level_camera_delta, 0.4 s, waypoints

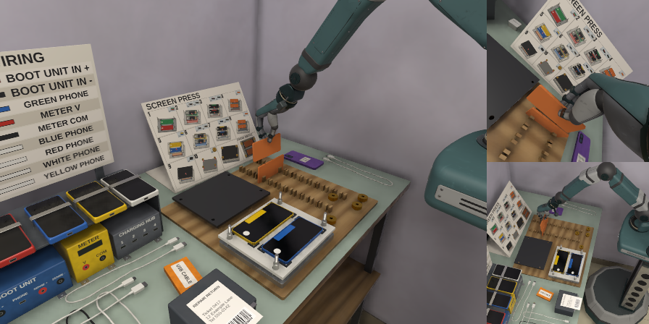R 80 403 948, 4 100 0, -73 3 68, 1, tips 15 38 124, 24 54 125, 7 54 125. Base. Camera 563, 0 46 89, 100 -1 0

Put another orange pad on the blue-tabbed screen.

R508486351468501478499t501509497i499496499m499496497
